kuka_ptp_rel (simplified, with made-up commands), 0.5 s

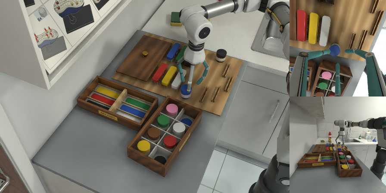R joints 86 74 -87 118 -92 89 70, 398 -296 94, 1 0 -100, -90 44 -1, 59, tips 0 -36 199, 31 18 199, -31 18 199. Torso joints 421. Base. Camera 301 682 1087, 20 -64 -74, -96 -29 0

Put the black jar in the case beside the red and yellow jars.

PTP_REL {A1 -2.76, A2 18.26, A3 1.19, A4 -4.10, A5 1.10, A6 -2.37, A7 -46.99}
GRIP(59.1)
SET_torso({t1 -1.7})
